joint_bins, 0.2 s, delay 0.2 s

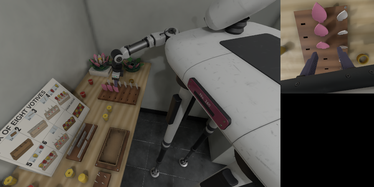R joints 10 106 -96 110 99 -71 31, 584 360 102, 6 13 -99, 93 -37 1, 51. Torso joints 657. Base. Camera -153 407 768, 65 -20 -74, -30 -95 0

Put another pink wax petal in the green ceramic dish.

127 127 127 128 127 128 129 118 128 128 128 128
